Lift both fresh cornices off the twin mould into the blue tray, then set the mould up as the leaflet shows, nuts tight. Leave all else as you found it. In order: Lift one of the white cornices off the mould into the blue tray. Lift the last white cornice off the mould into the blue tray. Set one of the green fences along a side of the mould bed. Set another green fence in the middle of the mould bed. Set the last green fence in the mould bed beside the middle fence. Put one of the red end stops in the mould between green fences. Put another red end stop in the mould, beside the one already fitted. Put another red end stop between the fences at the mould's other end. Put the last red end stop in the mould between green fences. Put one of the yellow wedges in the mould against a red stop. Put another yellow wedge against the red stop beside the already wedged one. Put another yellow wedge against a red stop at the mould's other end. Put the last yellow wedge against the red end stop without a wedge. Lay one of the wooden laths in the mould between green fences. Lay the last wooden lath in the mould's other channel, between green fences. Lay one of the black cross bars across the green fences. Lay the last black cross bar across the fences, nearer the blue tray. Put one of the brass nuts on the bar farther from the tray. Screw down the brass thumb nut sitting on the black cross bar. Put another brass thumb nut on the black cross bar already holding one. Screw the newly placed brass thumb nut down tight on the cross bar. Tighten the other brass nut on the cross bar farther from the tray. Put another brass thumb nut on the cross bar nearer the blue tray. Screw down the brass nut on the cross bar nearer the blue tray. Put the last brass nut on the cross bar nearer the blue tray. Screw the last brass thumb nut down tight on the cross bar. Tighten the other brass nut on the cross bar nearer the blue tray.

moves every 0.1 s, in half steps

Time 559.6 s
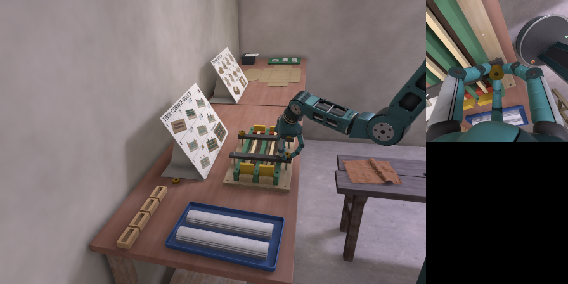C528 R559652500500600500532500405023t500479651i516509650m483510651e613597438

R500498500500562498500t500518492i479488488m521487487
R502498498500592498500t500519491i478487486m523487486
R502500500500610500500t500519490
R502500500500614500500t500522488i475485483m526485482
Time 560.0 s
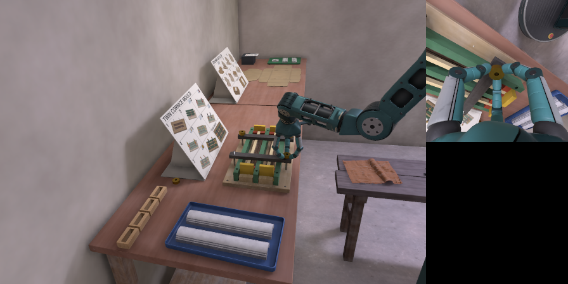C528 R559652500500600500478500402023t500479651i516509650m483510651e606594440

R502498500500614500500t500525486i472483479m529483479
R502498498500614498500t500527485i469482476m532481476
R502498498500614498500
R502498498498614500500
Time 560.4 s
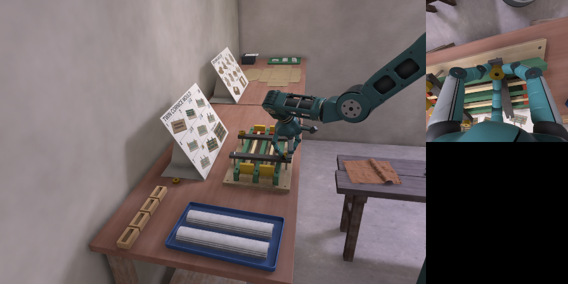C528 R559652501500600500409500458022t500480651i516509650m484509651e594584450

R502498498500614500500i468481476
R502498498500606500500
R502498496500568498500
R502498496498528500500
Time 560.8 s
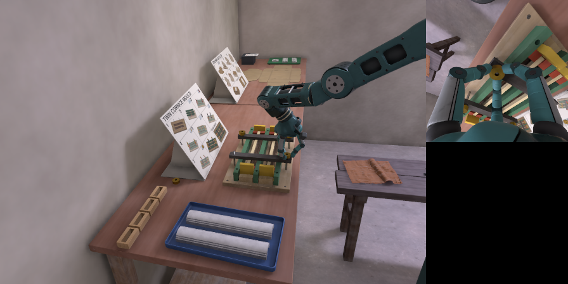C528 R559652501501600500402501517022t500480651i516509650m484509651e586570461

hold
hold
R502498496500496500500t500520490i475485483m525486484
R502498496500494500500t500507497i491494496m509495496
